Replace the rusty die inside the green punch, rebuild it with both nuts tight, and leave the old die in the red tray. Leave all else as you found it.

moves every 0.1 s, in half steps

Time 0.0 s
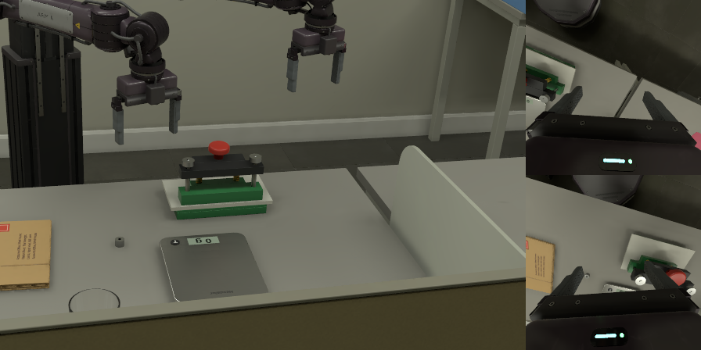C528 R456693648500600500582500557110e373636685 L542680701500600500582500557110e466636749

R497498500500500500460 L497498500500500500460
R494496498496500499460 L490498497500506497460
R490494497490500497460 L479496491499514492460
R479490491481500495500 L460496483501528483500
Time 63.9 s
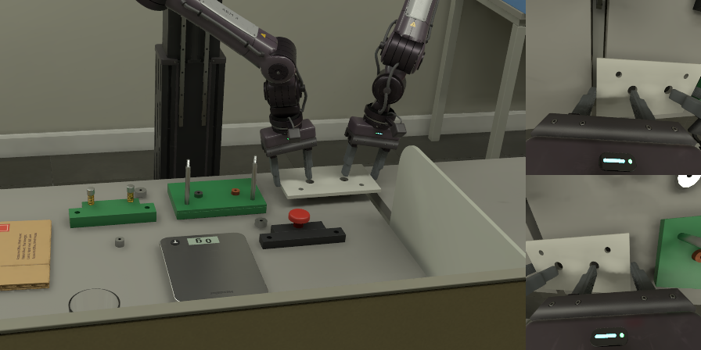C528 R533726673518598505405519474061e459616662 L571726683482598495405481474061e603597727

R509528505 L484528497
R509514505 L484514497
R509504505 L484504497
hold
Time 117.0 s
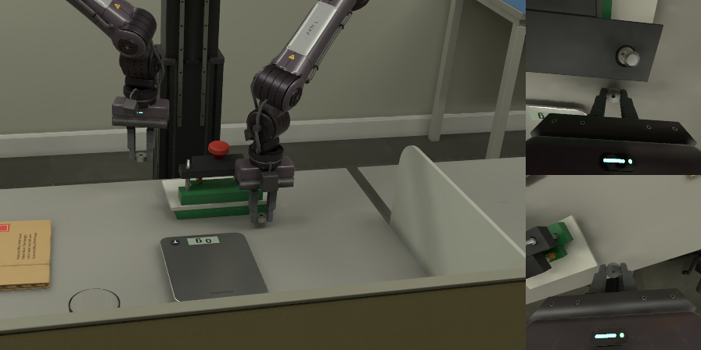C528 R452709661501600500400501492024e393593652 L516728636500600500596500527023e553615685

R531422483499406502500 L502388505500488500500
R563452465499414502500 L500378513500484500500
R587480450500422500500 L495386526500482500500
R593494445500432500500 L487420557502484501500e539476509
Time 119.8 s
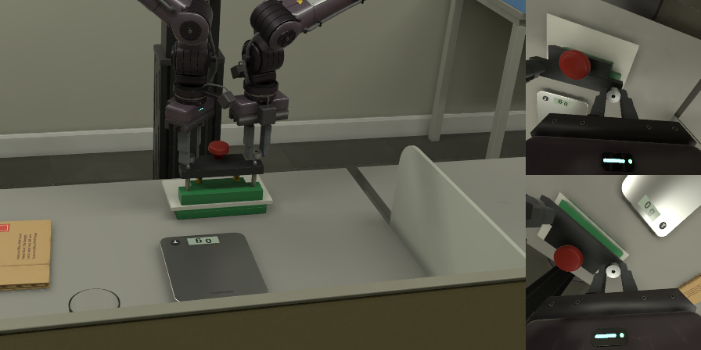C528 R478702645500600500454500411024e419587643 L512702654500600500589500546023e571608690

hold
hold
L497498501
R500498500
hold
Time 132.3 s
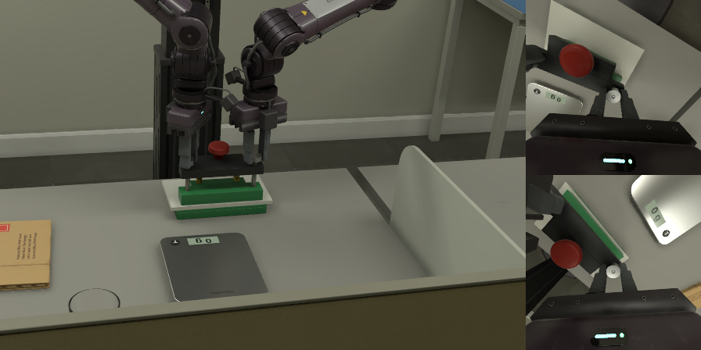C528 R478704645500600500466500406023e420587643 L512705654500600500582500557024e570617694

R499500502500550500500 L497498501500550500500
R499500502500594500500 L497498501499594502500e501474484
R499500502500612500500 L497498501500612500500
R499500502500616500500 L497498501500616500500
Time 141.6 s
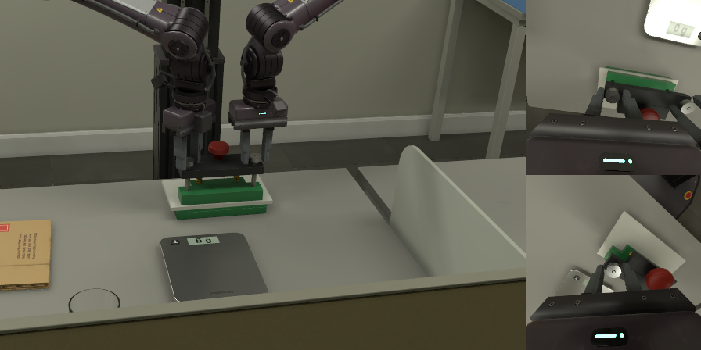C528 R478705644500600500549500587034e409611652 L511705653500600500410500456033e568598684

R499498504500384500500e516472484 L499498502501384498500
R501498503499384502500 L499498504501384498500
R500498500500384500500 L501500504500384500500e504528514
R499500502500384500500 L501500503500384500500
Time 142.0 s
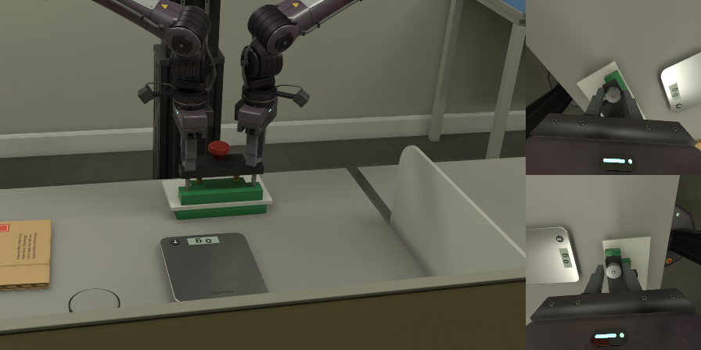C528 R478705644500600500462500593034e411605649 L511705654500600500478500402033e570605687

R501498503498384499500 L500498500500386500500
R501498503500384500500e517470487 L499498502500384500500
R499498502500384500500 L499500502500384500500
R499498502500384500500 L501500503500384500500e496514505
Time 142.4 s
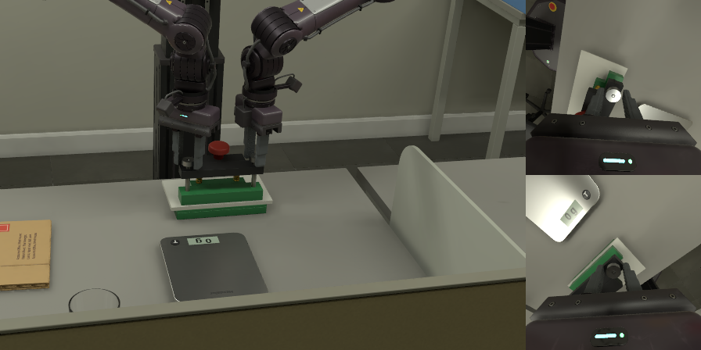C528 R478705645500600500404500529034e414598646 L511705653500600500562500421033e570612691

R499498502500384500500 L501498503501384498500e496504501
R499498502500384500500 L499498502500384500500e495498496
R499500502500384500500 L497500503500384500500
R501500503500384500500e526466492 L499498502500384500500e497516508
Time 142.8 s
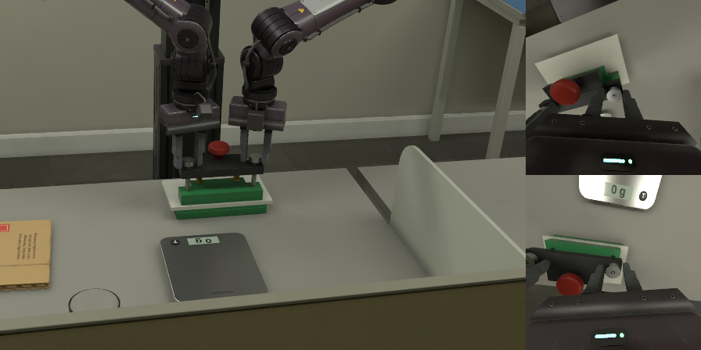C528 R478705645500600500417500444034e418592644 L511705654500600500600500499033e570613692

R501498503500384500500e517478495 L501498503500384500500
R499496502500392500467 L501498503500392500467
R499498504500434500500 L499500504500434500500
hold
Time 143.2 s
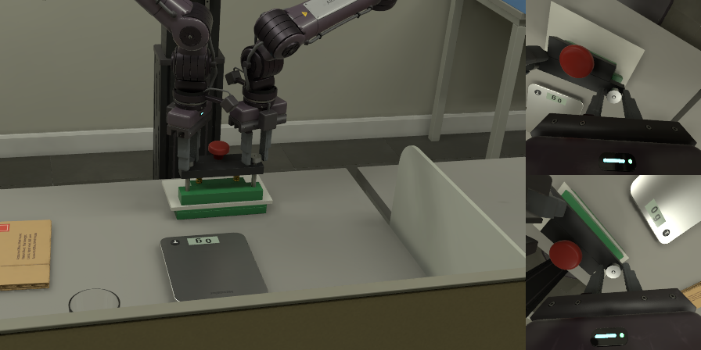C528 R478705645500600500465500406034e421587643 L511705654500600500582500557032e570618695

hold
hold
L497498501500500500500
R499500502500508500500 L497498501500508500500
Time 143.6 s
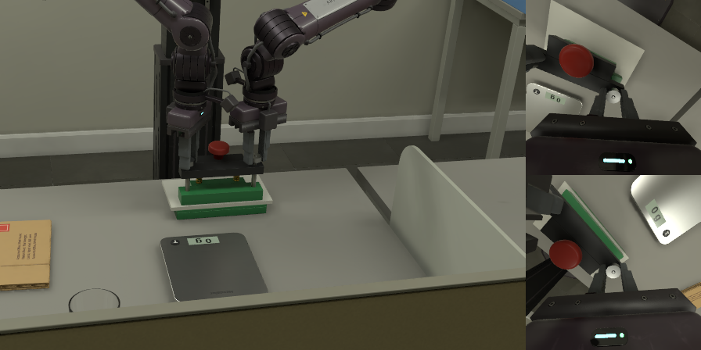C528 R478705645500600500466500406025e421587643 L512705654500600500581500558024e570618695

R499500502500548500500 L497498501498550499500
R499500502500594500500 L497498501498594499500
R499500502500614500500 L497498501500612500500e500472481
R499500502498616499500 L497498501500616500500
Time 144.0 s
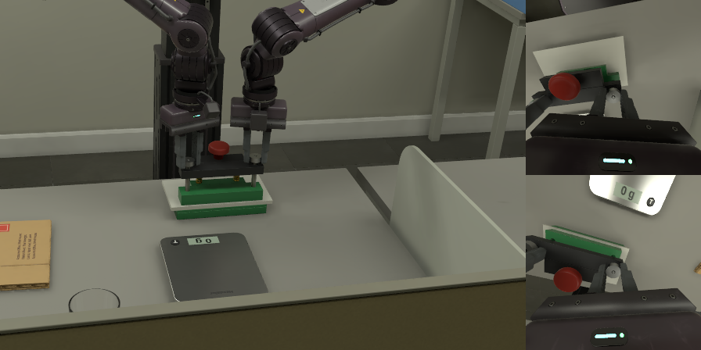C528 R478705645500600500413500450025e417592644 L512705654500600500600500492024e570614692

R499500502498616499500 L497498501500616500500
R499500502500616500500 L497498501500616500500e495470479
R499500502500616500500 L497498501500618500500
R499500502500616500500 L497498501500618500500
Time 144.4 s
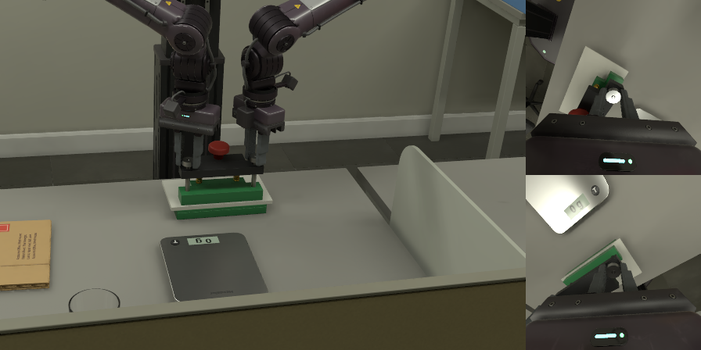C528 R478705645500600500403500525025e413600647 L512705654500600500565500424024e570608689

R499500502500616500500e492526510 L497498501500616500500e492468480
R501500503498616499500 L497498501500616500500
R501500503500616500500 L497498501500616500500
R501500503501616498500 L497498501500616500500e486464480
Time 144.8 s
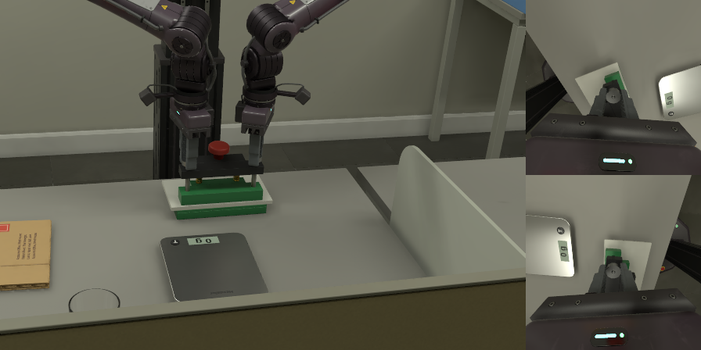C528 R478705645499600500469500595025e411606649 L512705654500600500471500404024e569601685

R501500503499616497500 L497498501500616500500
R501500503500616500500e496522511 L497500501500616500500
R499500502500616500500 L497500501500616500500
R499500502498616499500 L497500501500616500500
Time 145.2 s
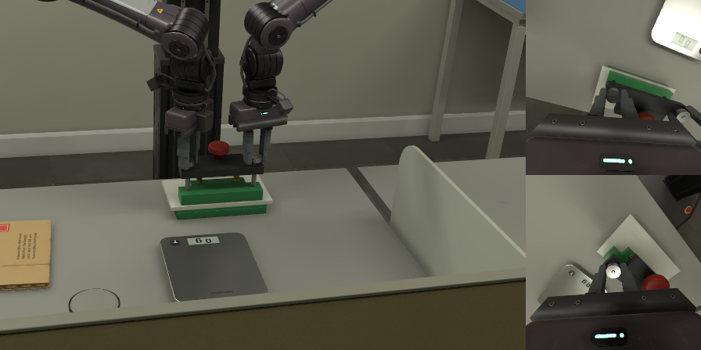C528 R478705645500600500554500584025e409612652 L512705654500600500407500462024e566593681

R499500502500616500500e501510504 L497500501500616500500e475462481
R499500502500616500500e502502501 L497500501500616500500e481474487
R500500500498616499500 L497500501500616500500e491494495
R500500500500608500500 L497500501500608500500e496498499
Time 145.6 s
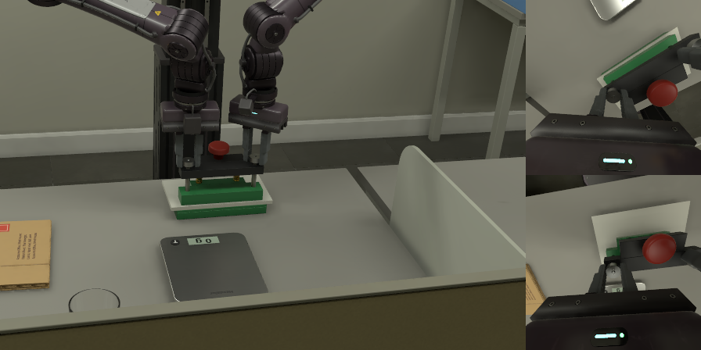C528 R478705645500600500599500512025e408615654 L512705654500600500412500548024e563588679

R499500502500566500500 L497500501500566500500
R499500502498524499500 L497500501500524500500
hold
hold
R499500502500500500510 L497500501500498500510
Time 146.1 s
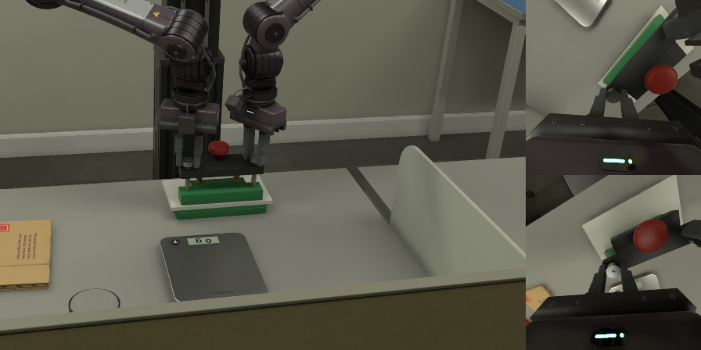C528 R478705645500600500600500492025e408616655 L512705654500600500424500564024e562587678

R499500502500500500509 L497500501500498500509
hold
hold
L501498503
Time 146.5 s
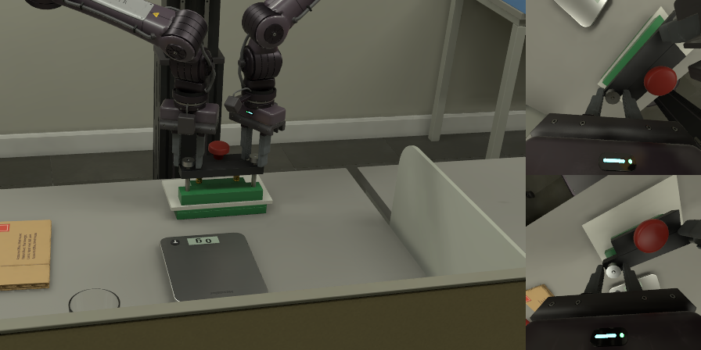C528 R478705645500600500600500492034e408616655 L511705653500600500423500564033e562587678

hold
R501498503500492500500 L501498503500492500500
R501498503500450500500 L501498503500450500500
R500498500500406500500 L501498503500406500500
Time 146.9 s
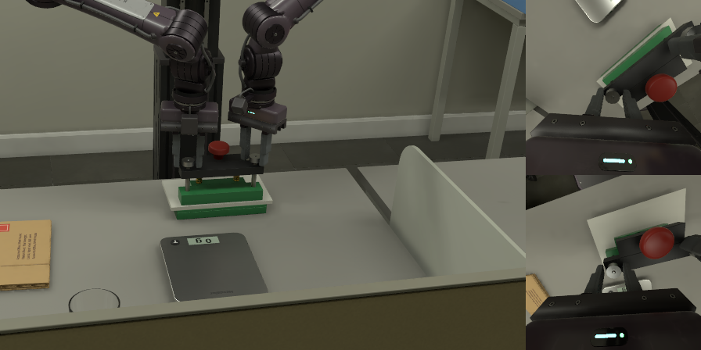C528 R478705645500600500598500518034e408615655 L511705654500600500409500542033e563589679

R502498501500388500500 L501500503500388500500
R501498503500384500500e508472482 L501500503500384500500
R501498504500384500500 L501500503498384499500e511530512
R499498502500384500500 L499498502498384499500
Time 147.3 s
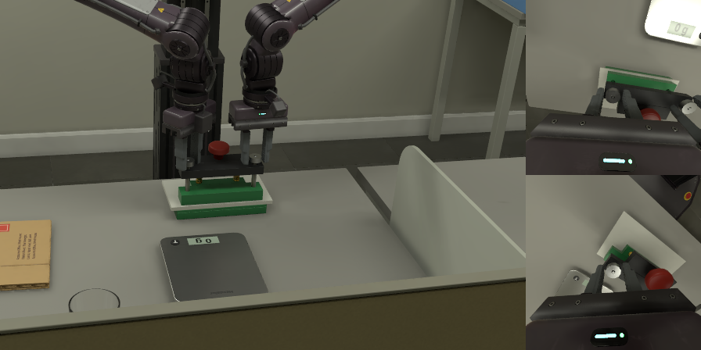C528 R478705645500600500548500588034e409610651 L511705653500600500410500456033e567596683

R499498502500384500500 L499498502500384500500
R499498502500384500500 L499500502500384500500
R501498503500384500500e516470484 L499500502500384500500
R501500503500384500500 L501498503500386500500
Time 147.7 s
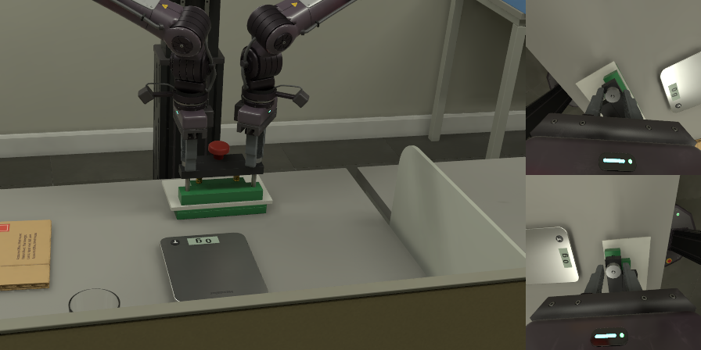C528 R478705645500600500462500592034e411604649 L511705653500600500478500402033e569604687

R499498502500384500500 L501498503500384500500
R499498502500386500500e517470489 L499500502500384500500e498526512
R499498502498384499500 L499500502500384500500
R499498502498384499500 L499498502500384500500
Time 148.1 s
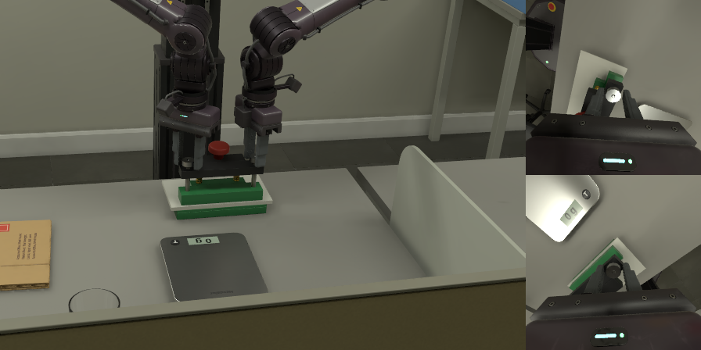C528 R478705645500600500404500529034e414598646 L511705653500600500562500421033e570611690

R499498502500384500500 L501498503500384500500e498512506
R499498502500384500500e527466490 L499500502500384500500e497504501
R501500503500384500500 L499500502500384500500e497500497
R499500502500384500500 L499498504500384500500
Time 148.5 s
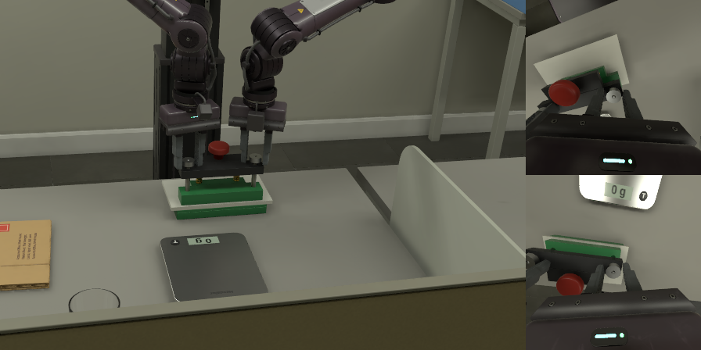C528 R478705645500600500417500444034e419590644 L511705653500600500600500499033e570613692

R499498502500384500500e516484497 L499498502500386500500e497518509
R499498502500392500467e509494499 L501500503500392500467
R499498502500434500500 L499498502500432500500
R499498502500478500500 L499498502500478500500
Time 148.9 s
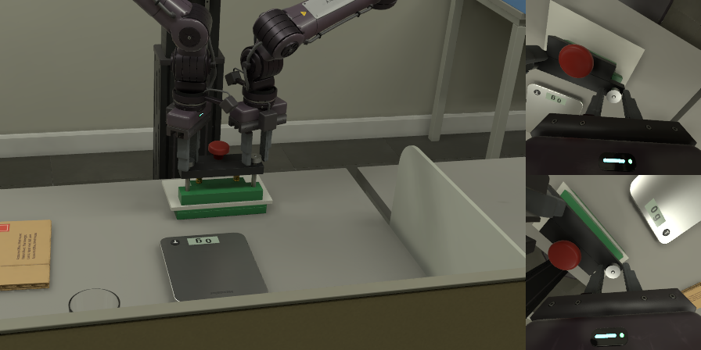C528 R478705645500600500466500406034e421587643 L512705654500600500582500558026e570617694

hold
hold
hold
R499500502500508500500 L497500501500508500500
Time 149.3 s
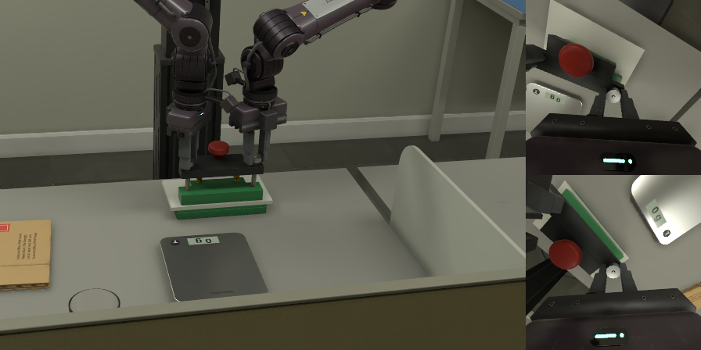C528 R478705645500600500466500406023e421587643 L512705654500600500582500557024e570617694

R499500502500548500500 L497500501500548500500
R499500502500592500500 L497500501499592502500
R499500502500610500500 L497500501499610502500e501472484
R499500502498612499500 L497500501500614500500
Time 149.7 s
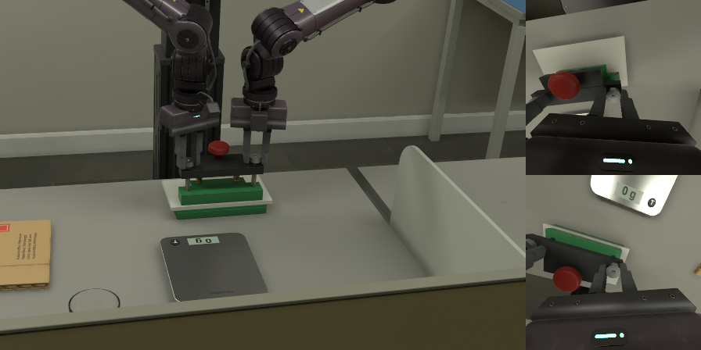C528 R478705645500600500415500448023e417593644 L512705654500600500600500494024e570613692

R499500502500612500500 L497500501500614500500
R499500502500614500500 L497500501499614502500
R499500502500614500500 L497500501499612502500e496468482
R499500502500612500500 L497500501500612500500
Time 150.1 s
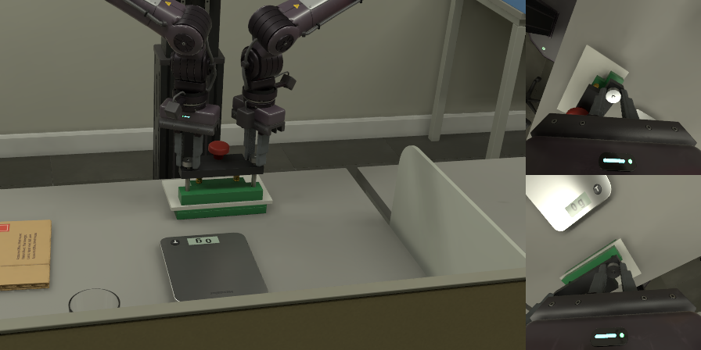C528 R478705645500600500405500532023e413600647 L512705654500600500560500420024e570607688

R499500502500612500500 L497500501500612500500
R499500502500612500500 L497500501499612502500
R499500502500612500500e495524509 L497500501499614502500e489466482
R499500502500614500500 L497500501500614500500
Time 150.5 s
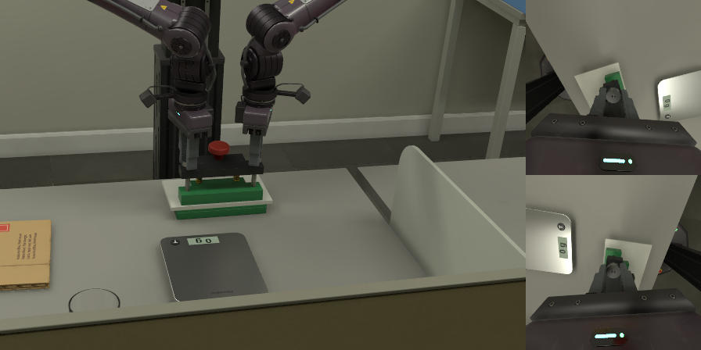C528 R478705645500600500462500593023e410606650 L511705654500600500478500403024e568600684

R499500502500612500500 L497500501500612500500
R499500502500612500500 L497500501500612500500
R499500502500614500500e498522512 L500500500500614500500e481462483
R499500502500614500500 L501500498499614502500
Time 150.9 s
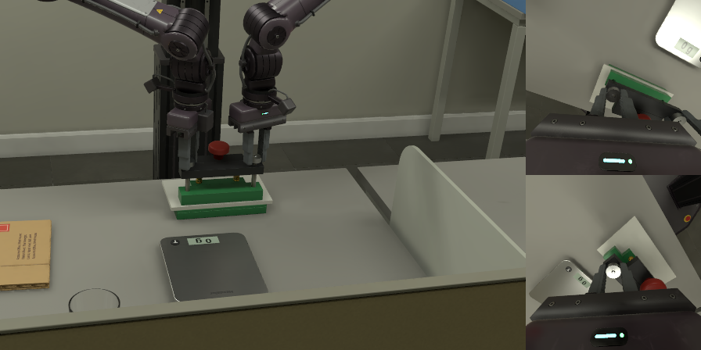C528 R478705645500600500545500590025e409612652 L511705654500600500412500453024e565592681

R499500502500616500500e499520510 L501500498499614502500e485476488
R499500502500610500500e502504501 L498498499500606500500
R499500502500568500500 L497498501498568499500e491492495
R499500502500524500500
